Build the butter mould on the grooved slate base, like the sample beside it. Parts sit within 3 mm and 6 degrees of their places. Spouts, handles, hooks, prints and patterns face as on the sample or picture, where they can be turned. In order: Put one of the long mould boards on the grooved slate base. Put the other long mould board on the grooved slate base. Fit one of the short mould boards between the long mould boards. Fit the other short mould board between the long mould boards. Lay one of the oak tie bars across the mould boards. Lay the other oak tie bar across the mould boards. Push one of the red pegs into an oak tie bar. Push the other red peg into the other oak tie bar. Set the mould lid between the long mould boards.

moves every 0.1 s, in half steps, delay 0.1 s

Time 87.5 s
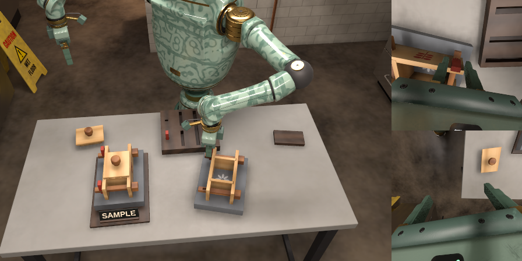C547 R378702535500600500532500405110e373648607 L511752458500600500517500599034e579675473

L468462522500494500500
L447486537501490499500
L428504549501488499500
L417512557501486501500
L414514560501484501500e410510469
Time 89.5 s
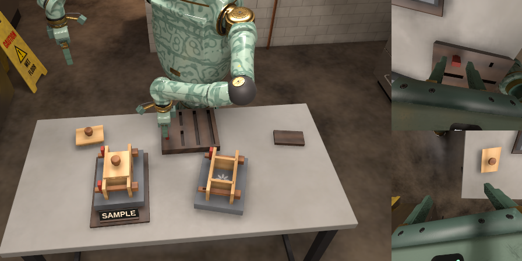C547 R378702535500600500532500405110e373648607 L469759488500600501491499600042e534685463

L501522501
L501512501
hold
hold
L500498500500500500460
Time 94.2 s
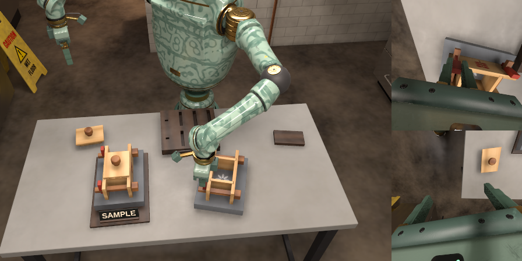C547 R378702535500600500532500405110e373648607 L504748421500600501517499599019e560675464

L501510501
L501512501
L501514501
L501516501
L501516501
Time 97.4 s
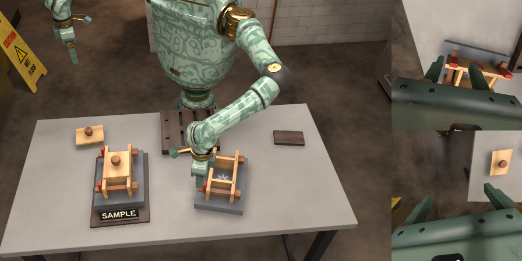C547 R379710547500600499532500405110e371653619 L501744424498600501515500599056e559673464

R509554582 L404496561501492507500
R509554582501502499500 L396496565501490507500
R509552582 L395496567501490510500
R509548574 L394496568500490511500
R508542564 L395496567500490511500
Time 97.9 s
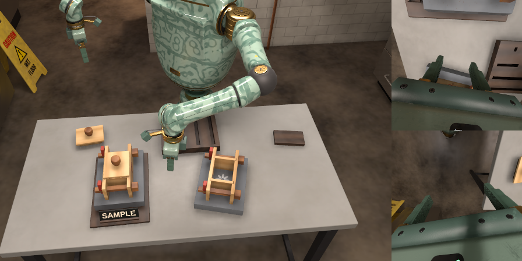C547 R381725570500600499532499405110e373664642 L475742440491600501507500600056e547674462

R505528545 L395496567501490510500
R504516527 L394496568501490510500
R503508511 L395496567500490511500
R501502504 L396496565500490511500
L395496567500490511500
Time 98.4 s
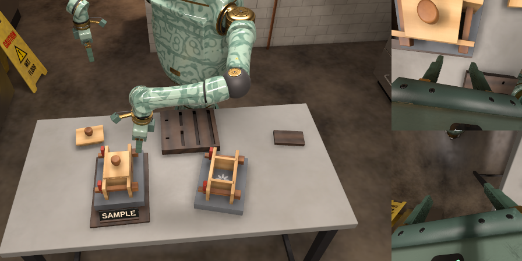C547 R383732581500600500532500405110e376669652 L446741459482598500497500600056e527677463

L394496565498490510500
L395496567498490510500
L395494567498490510500
L396494565498490510500
L398498564498490510500
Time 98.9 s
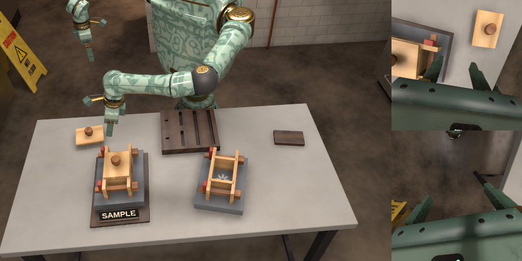C547 R383732581500600500532500405110e376669652 L416740477474597497488500599056e502679471

L405506557498490510500
L420514549498492510500
L443530535498494507500
L464542520498496504500
L481552509
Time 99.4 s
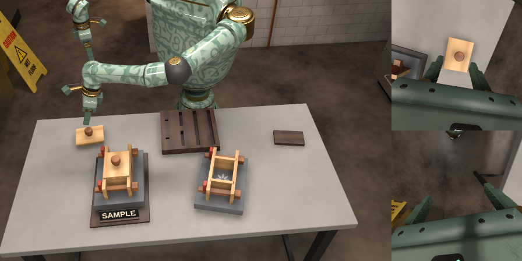C547 R383732581500600500532500405110e376669652 L393743492468594494479499598056e482684487

L491554503
L499544501499500501500
L501532499
L501516499
hold
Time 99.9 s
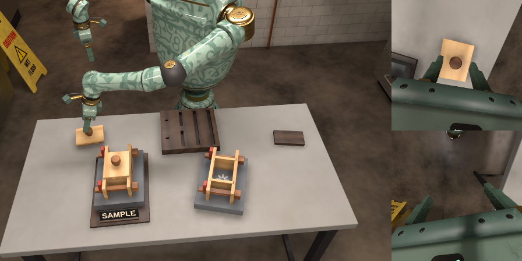C547 R383732581500600500532500405110e376669652 L390756493467594493478500598056e479691493

hold
hold
hold
L501498499
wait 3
L504508502
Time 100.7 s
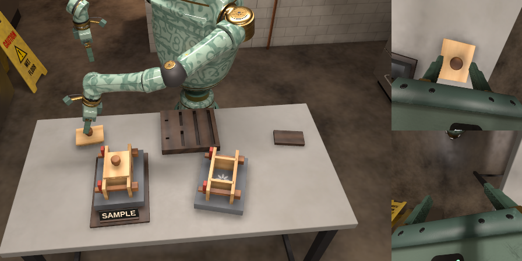C547 R383732581500600500532500405110e376669652 L390756493467594493478500598056e480691493

L507520504
L507534504
L507542504499500501500
L504536504
L501526501
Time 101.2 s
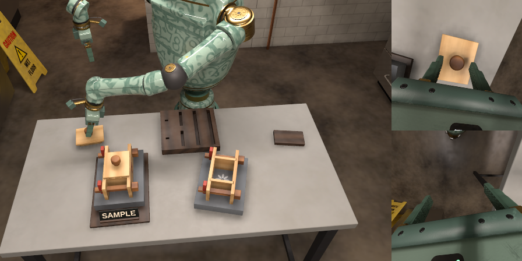C547 R383732581500600500532500405110e376669652 L391763494466594493478500598056e480695493

hold
L501502499
hold
L500500500500500500460
L500500500500500500460
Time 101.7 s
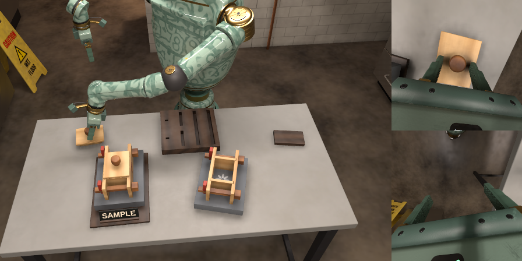C547 R383732581500600500532500405110e376669652 L392767494466594492478500598056e480697495

L501498501500500500462
hold
hold
hold
L500486500
L500468500
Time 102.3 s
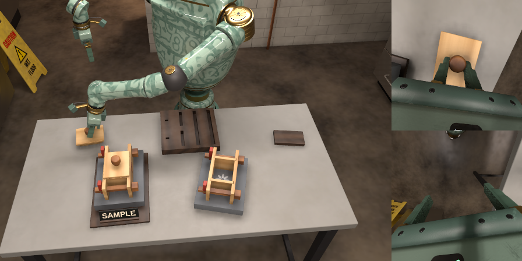C547 R383732581500600500532500405110e376669652 L392767494466594492478500598031e480697495

L500442500
L500422500
L500412500
L503410500
L511412497500498500500
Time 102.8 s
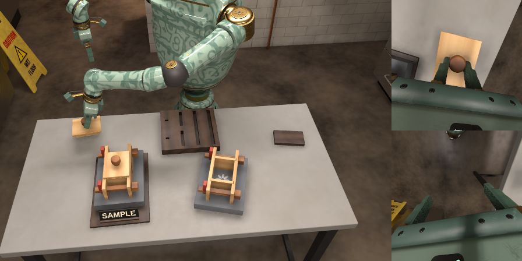C547 R383732581500600500532500405110e376669652 L391751494466594492478501598031e481688490

L526418489500494500500
L554438476500486500500
L580460462501480499500
L602482453501474499500
L617498449501470499500
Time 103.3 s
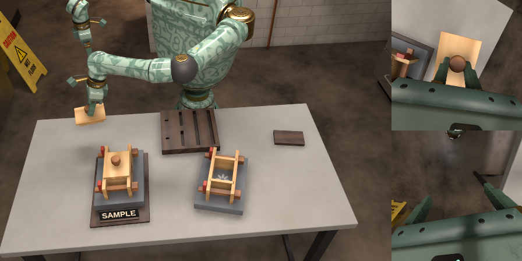C547 R383732581500600500532500405110e376669652 L402732489467594489469501595031e491676478

L623506447500468500500
L624506445501468499500
L626506447501468499500
L626506447500466497500
L626506447500466497500
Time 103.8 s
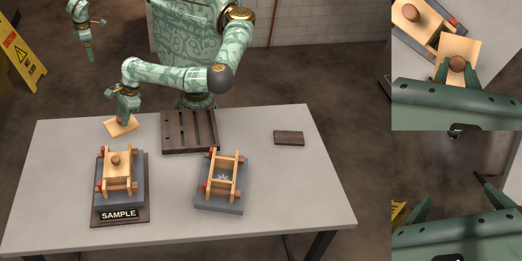C547 R383732581500600500532500405110e376669652 L435733475471594480443500582031e520674464

L623504447501468499500
L624504445500468500500
L626506447499468499500
L626506447500468497500
L627506448501466499500
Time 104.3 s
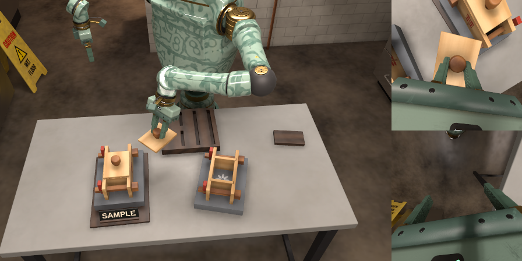C547 R383732581500600500532500405110e376669652 L469734460478594472421500561031e551674463

L627506448500466500500
L626504447499468499500
L626504447499468499500
L620504449500468500500
L604504456501472499500
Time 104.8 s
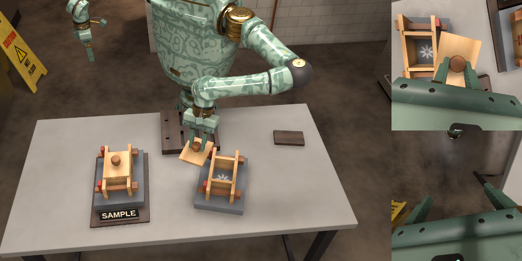C547 R383732581500600500532500405110e376669652 L503735445488594468406500534031e581675474

L586504465500478497500
L554514479499486499500
L527522488
L510520496500498500500
L503512500
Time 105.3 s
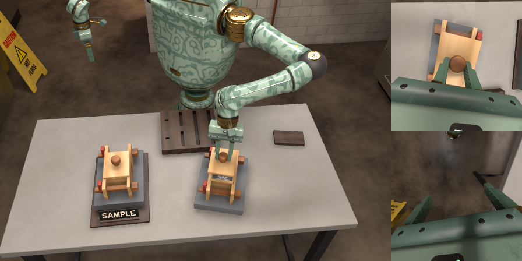C547 R383732581500600500532500405110e376669652 L522739437494594466402500518031e592674482

L501508501
hold
L500500500
hold
hold
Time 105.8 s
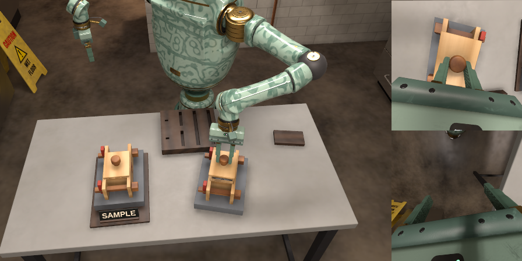C547 R383732581500600500532500405110e376669652 L522741437494594467402500518031e591675482

hold
hold
L500498503
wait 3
L501500501
L501504501500498500500
L503506503
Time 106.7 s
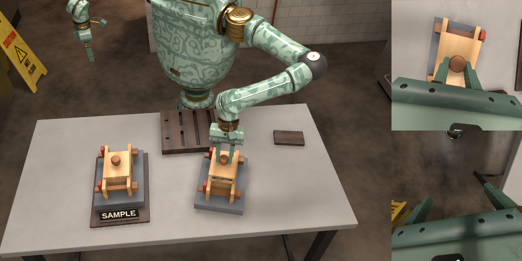C547 R383732581500600500532500405110e376669652 L522741437494594467402500517031e592675482

L503508503
L503508503
L501508501
L500508503
L499510501
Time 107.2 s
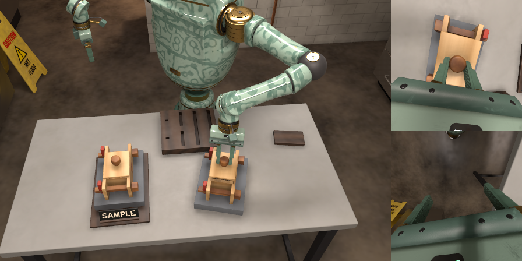C547 R383732581500600500532500405110e376669652 L523744438494594467401500517031e591675482

L500510500
L500508500
L501508501
L501508501
L500508500
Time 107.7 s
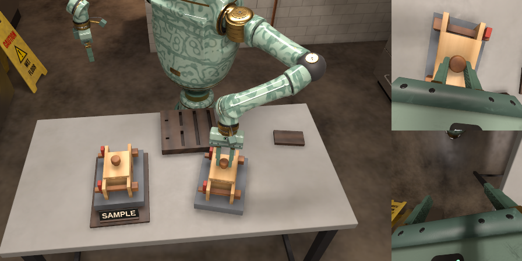C547 R383732581500600500532500405110e376669652 L523747438494594467401500517031e591676481

L500508500
hold
L500504503
hold
hold
L500498500500500500500
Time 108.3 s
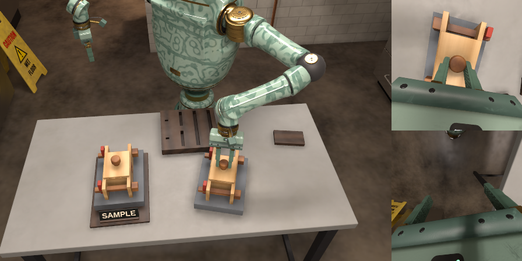C547 R383732581500600500532500405110e376669652 L522748438494594466401500517031e591676481

hold
hold
hold
L501500501500500500513
hold
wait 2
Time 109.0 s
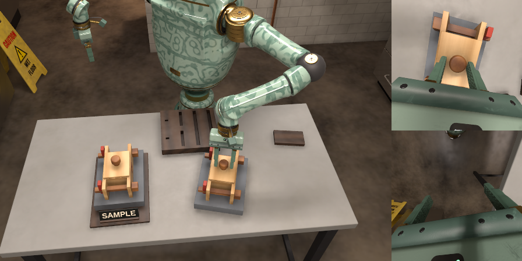C547 R383732581500600500532500405110e376669652 L522748438494594466401500517044e591676481

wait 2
L500488500
L501476501
L507460502
L518446499500500500526
L543444495
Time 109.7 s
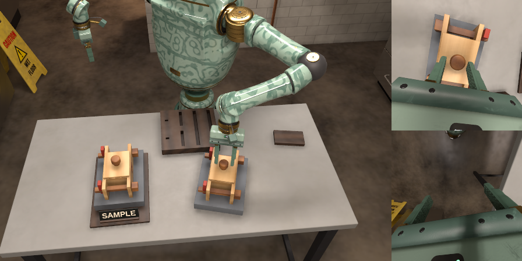C547 R383732581500600500532500405110e376669652 L523743438494594466401500517044e592675482

L567450495
L577456493
L574460493
L554470496
L534482498
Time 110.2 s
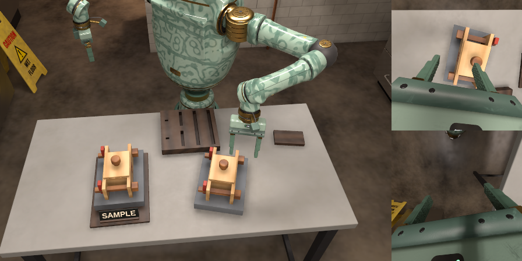C547 R383732581500600500532500405110e376669652 L540730436494594466401499517070e603672495

L516492499
L504498499
hold
hold
hold
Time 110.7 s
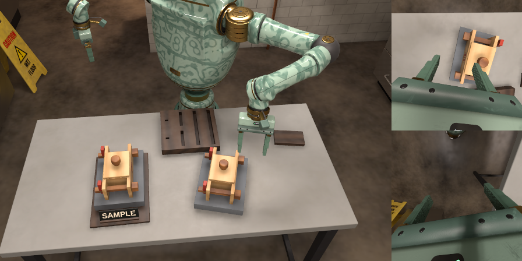C547 R383732581500600500532500405110e376669652 L544727436494594466401500517070e605671498

hold
hold
hold
hold
hold
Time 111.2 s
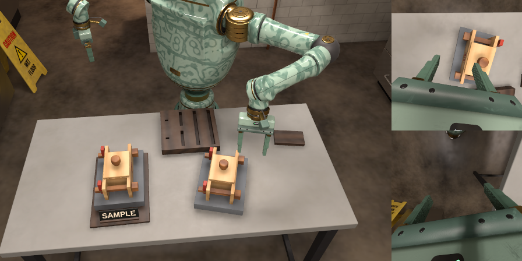C547 R383732581500600500532500405110e376669652 L544727436494594466401500517070e605671498

done
